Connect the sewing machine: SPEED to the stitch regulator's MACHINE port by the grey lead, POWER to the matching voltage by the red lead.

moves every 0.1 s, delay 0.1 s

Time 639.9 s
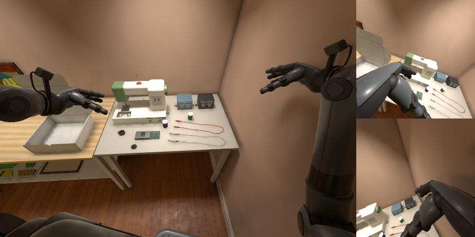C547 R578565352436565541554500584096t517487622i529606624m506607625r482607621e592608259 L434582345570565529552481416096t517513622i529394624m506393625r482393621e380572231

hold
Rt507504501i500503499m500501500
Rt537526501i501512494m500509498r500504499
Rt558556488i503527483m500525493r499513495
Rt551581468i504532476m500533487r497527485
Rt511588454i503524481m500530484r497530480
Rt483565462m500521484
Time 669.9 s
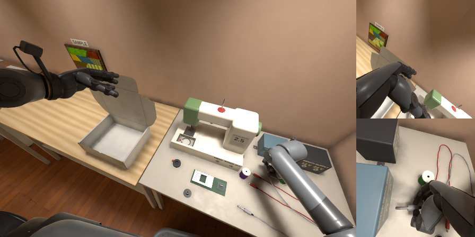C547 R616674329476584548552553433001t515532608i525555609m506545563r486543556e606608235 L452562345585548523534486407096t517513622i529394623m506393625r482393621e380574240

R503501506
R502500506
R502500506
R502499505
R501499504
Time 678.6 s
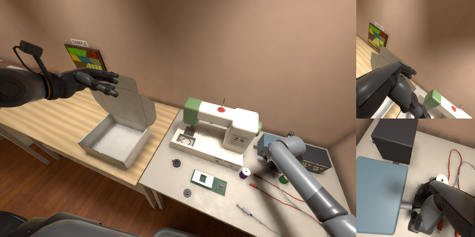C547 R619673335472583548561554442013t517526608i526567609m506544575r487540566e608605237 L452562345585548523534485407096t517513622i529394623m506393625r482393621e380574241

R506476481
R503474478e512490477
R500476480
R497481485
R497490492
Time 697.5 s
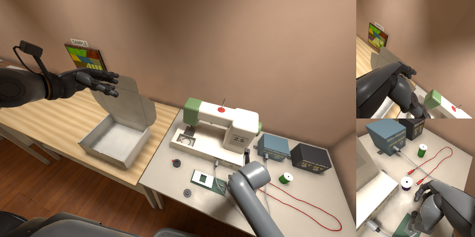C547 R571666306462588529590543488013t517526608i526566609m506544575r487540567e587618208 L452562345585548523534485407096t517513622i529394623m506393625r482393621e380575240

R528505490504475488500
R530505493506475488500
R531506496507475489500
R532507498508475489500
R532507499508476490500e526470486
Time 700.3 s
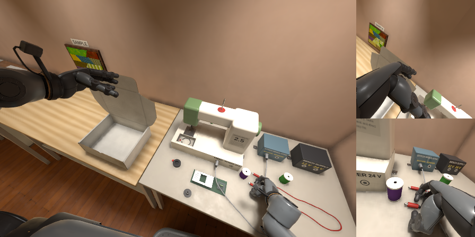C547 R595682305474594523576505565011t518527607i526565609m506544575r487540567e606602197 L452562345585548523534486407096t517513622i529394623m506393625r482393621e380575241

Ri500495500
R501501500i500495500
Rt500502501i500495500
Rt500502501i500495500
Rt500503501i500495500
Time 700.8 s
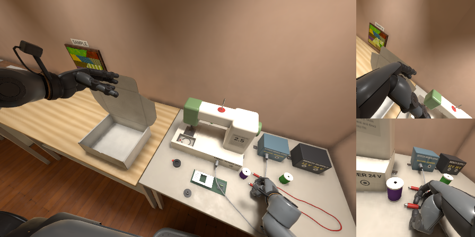C547 R595682305474594523576505565003t517531607i525557609m506544575r487540567e606602197 L452562345585548523534486407096t517513622i529394623m506393625r482393621e380575241

Ri500495500
Rt500501499i500497498
Rt501508497i499492495m500500498r500500498
Rt502514494i499487491m500500497r500500497
Rt502516493i499486491m500500497
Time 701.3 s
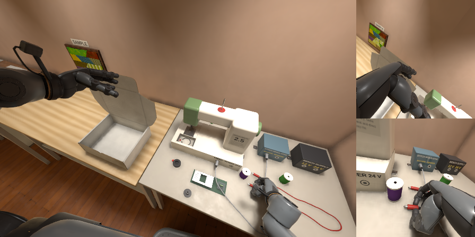C547 R595682305474594523576505565000t517532607i525553608m506544573r487540565e606602197 L452562345585548523534486407096t517513622i529394623m506393625r482393621e380575241

Rm500500497r500500497
Rm500500497r500500497
Ri499486491m500500497r500500497
Rm500500497r500500497
hold
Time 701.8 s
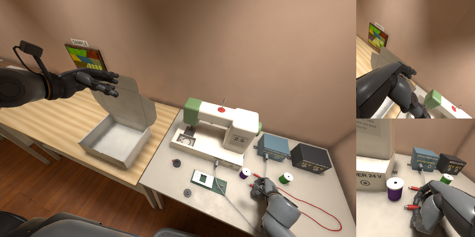C547 R595682305474594523576505565000t516533607i524553608m506544568r487541561e606602197 L452562345585548523534486407096t517513622i529394623m506393625r482393621e380575241

Rt503515493m500500497r500500497
R501499499
R501493499m500500497r500501498e506494499
R501481499t503514494i499487492r500501498e510488498
R500467499t503509497i499491495m500501498e513483496
R501456498500501500500t503507497i499493496r500501499e515478494
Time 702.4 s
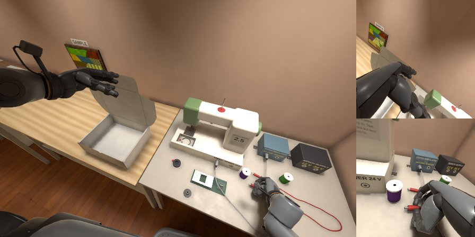C547 R595676305474594523576505564000t515533607i524553609m506544564r487542557e609597195 L452562345585548523534486407096t517513622i529394623m506393625r482393621e380575240

R502448497500503500500t503508497i499492495e516474493
R503444495499505501500t503510496i499491494e516471493
R504443494499506501500t503511495i499489493r500501500e515470494
R509445493499508501500t504513494i499488492
R515448490498511501500t504514493i499487491
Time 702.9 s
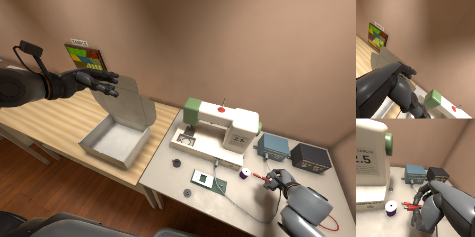C547 R597647303475594525581506558000t515533607i524553609m506545563r486543557e617582191 L452562345585548523534486407096t517513622i529394623m506393625r482393621e380575241

R526458486498515502500t504516492i499486490
R540473482497521503500e496487484
R549489481497524503500t504515493e493496486
R553502483497526503500e493505491
R554513487498527504500e495511500
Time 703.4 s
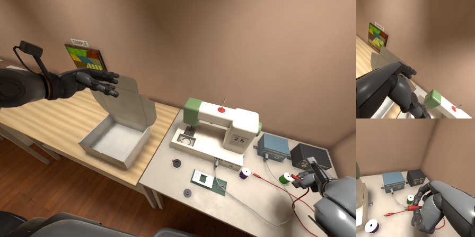C547 R616632294480594528596513526000t514534607i524553609m506545563r486543557e615577184 L452562345585548523534486407096t517513622i529394623m506393625r482393621e380575241

R552519494498526504500e499515508
R550524500498526504500e502519517
R547529505499526504500e504521526
R545533509499526504500e504523531
R543534512499526504500e502525536
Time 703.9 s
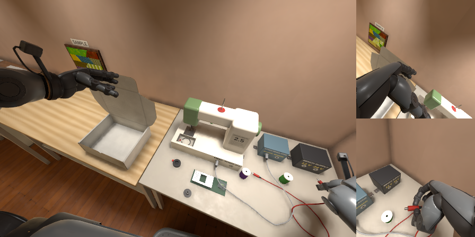C547 R643644293487593534595521477000t514534607i524553609m506545563r486543557e616587195 L452562345585548523534486407096t517513622i529394623m506393625r482393621e380575241

R540536513500525504500e500525539
R538539513500524503500e497524542
R531539513500521503500e495521540
R521536512500516502500e494517535
R513529509501511501500
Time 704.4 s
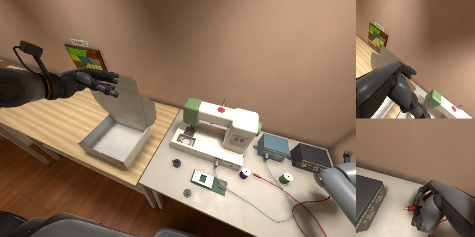C547 R663664300496593537575527440000t514534607i524553609m506545563r486543557e614599216 L452562345585548523534486407096t517513622i529394623m506393625r482393621e380575240

R507521506501508500500
R504513503
R501506501500501500500t506513494i499487491
R500501500t505508497i499491495r500500499
Rt504506498i499493496
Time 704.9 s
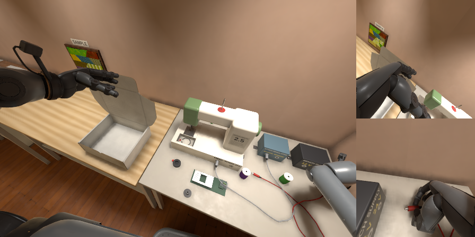C547 R666673303499593538568528433000t515534607i524553609m506545563r486543557e613602221 L452562345585548523534486407096t517513622i529394623m506393625r482393621e380574241

hold
hold
Rt503508497
R501501502499501500500
R503501507498502500500
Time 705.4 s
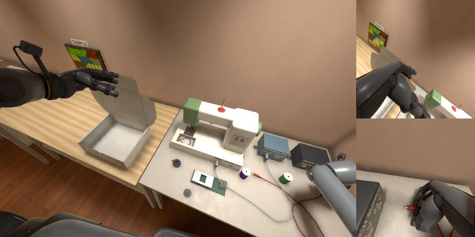C547 R666673303499593537568528433000t516533608i524553610m506545563r486543556e613602222 L452562345585548523534486407096t517513622i529394623m506393625r482393621e380574241

R505502513497503500500
R508503519495504499500
R508503520494504499500
R507501518496503499500t502509496i499492494r500500501
R505501514498502499500t502508496i499492495
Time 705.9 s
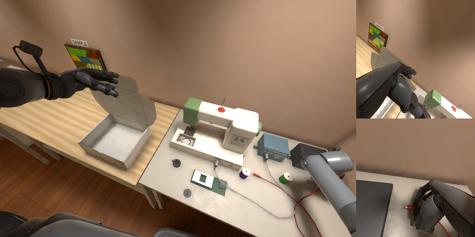C547 R670674311501595530564522426000t516533608i524553609m506545563r486543556e611601238 L452562345585548523534485407096t517513622i529394623m506393625r482393621e380574240

R504500509499501500500
R503500506
R502500505
R501500504
R501500503
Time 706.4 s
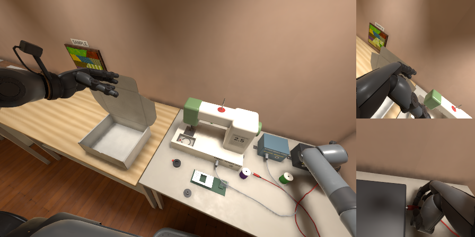C547 R672674315502596529563521425000t516533608i524553609m506545563r486543557e610601245 L452562345585548523534486407096t517513622i529394623m506393625r482393621e380574241

R501500502
R501499502
hold
Rt503509496i499491494
Rt503511495i499490493
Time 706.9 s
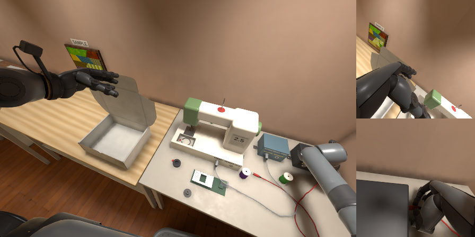C547 R672674316502596529563521425000t515533607i524553609m506545563r486543557e610600246 L452562345585548523534486407096t517513622i529394623m506393625r482393621e380575241

Rt503512495i499488493
Rt504514494i499487492
Rt504515493i499486490
Ri499485489
hold
Rt505515492
Rt505518490i499483487
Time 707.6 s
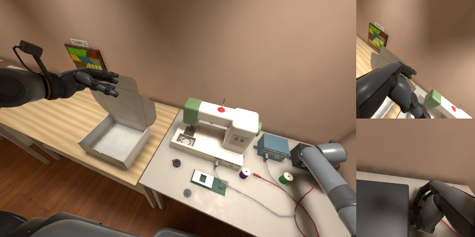C547 R672674316502596529563521425000t515534607i524553609m506545563r486543557e610600246 L452562345585548523534486407096t517513622i529394623m506393625r482393621e380574241

R501500503t506523486i498478482
R502500505t506524485i498478481
R501499506499502500500t507525486i498477481
R499499507499503500500
R499498508500503500500t509523486i498476480
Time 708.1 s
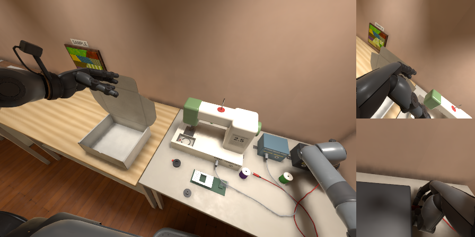C547 R673674317503596527561520423000t512537607i524553610m506545563r486543557e609600250 L452562345585548523534486407096t517513622i529394623m506393625r482393621e380574241

R499498508500503500500
R498498510500502500500
R498498511500502500500 L499501501
R498498511
R498497511500500499500
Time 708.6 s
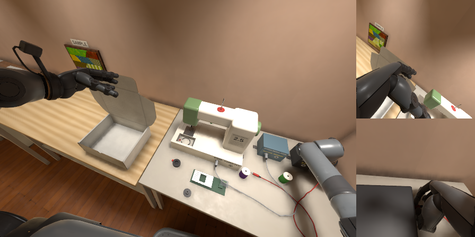C547 R673674319504596526556519420000t511538606i524553610m506545563r486543557e608599254 L452562345585548523534486407096t517513622i529394623m506393625r482393621e380575241

hold
R498498510501500500500
hold
hold
hold
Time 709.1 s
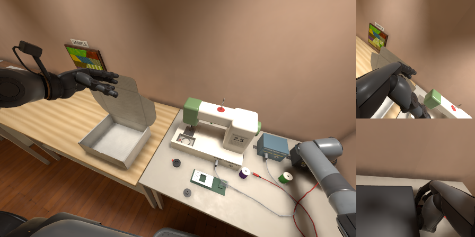C547 R673674319505597526555519419000t511538606i524554610m506545563r486543557e608598256 L452562345585548523534486407096t517513622i529394623m506393625r482393621e380575241

R498500505501496500500t507511495i499486491
R497501500502494500500t500499500i500499500
R497501500i500501500
R498501499t499499499i500501499 L500500501
R497500497501501499500t500498499i500501499
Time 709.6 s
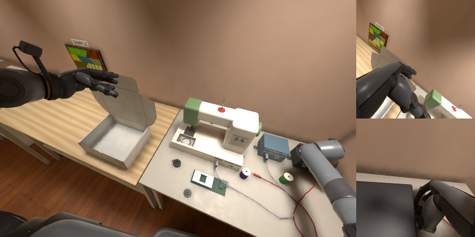C547 R673674318503596528559520422000t510537606i525556610m506545563r486543557e609600250 L452562345585548523534486407096t517513622i529394623m506393625r482393621e380575241

R496500493503504499500i500501499 L501500501
R496500491503505499500t503494501i501506499m500499504r500499504
R497499492502504499500t505496501m500498507r500499505e503501488 L501500500
Rm500499508r500499505
Rt503499501i500501500m500500506r500499505 L500500500
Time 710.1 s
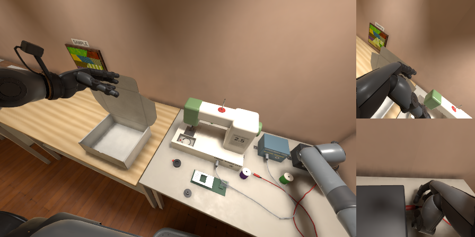C547 R671674315507595531555522419005t515531607i525563609m506543570r487542561e610601244 L452562345585548523534486407096t517513622i529394623m506393625r482393621e380574241

Rt502500501i500499500m500501505r500499504
R499500501r500499504
Rm500500502
R499499501t501500500 L499500499
Rt501505500i500495500
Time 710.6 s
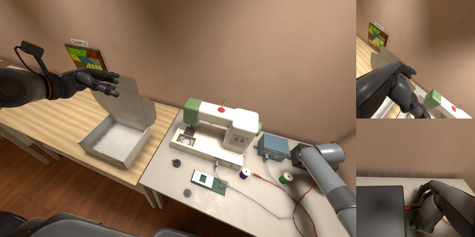C547 R671674315507595531555522419005t517531608i525562609m506544575r487541567e610601244 L452562345585548523534486407096t517513622i529394623m506393625r482393621e380574241

hold
Ri499495500
Rt500498500i500494500
Rt501503497i500495497
Rt502513492i499488491m500500497r500500498
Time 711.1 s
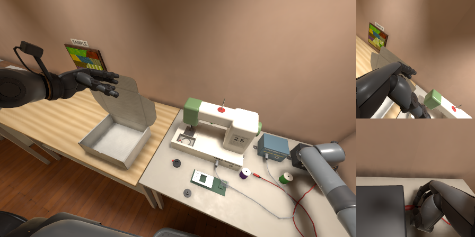C547 R671674315507595531555522419000t517533608i525555610m506544575r487541567e610601245 L452562345585548523534486407096t517513622i529394623m506393625r482393621e380575241

Rt504523486i499482485r500500497
R500500500t505525485i498479483m500500497
Rt507525485i498478483m500500497r500500497
Rt507521487m500500497r500500497
Rt507520488i498479484m500500497
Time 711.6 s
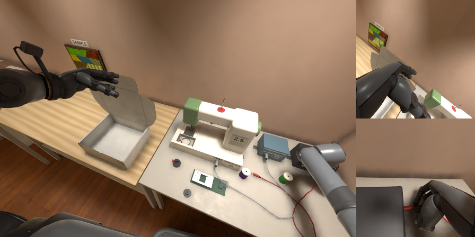C547 R671674314507595531554522419000t514541605i525554608m506544570r487541562e610601245 L452562345585548523534486407096t517513622i529394623m506393625r482393621e379575241

R498498504500501500500i498478483m500500497r500500497
R497498506500502500500 L497500500
R497498508500503500500t507520487i498477482m500500497r500501497 L498500500
R498497510
R499497510i498476481m500500497r500501498
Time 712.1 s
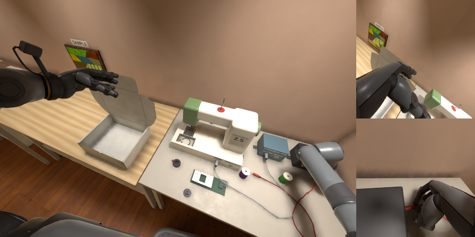C547 R671674316508595529550521416000t513544605i525555610m506544566r487541558e609601248 L452562345585548523534486407096t517513622i529394623m506393625r482393621e380575241

R500497511
R500497512
R499497513501499500500
R499496513
R499495513 L499501503
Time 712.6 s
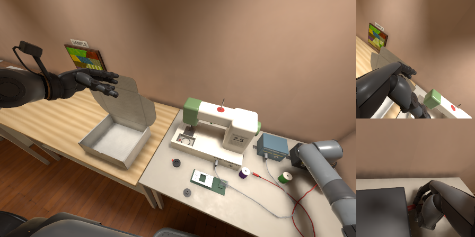C547 R671674317508595529550521416000t512545604i525555610m506544564r487542557e608600251 L452562345585548523534486407096t517513622i529394623m506393625r482393621e380575241

R498495513
Rt509518488i498474479m500501499r500501499
R499497513
R499498513
hold
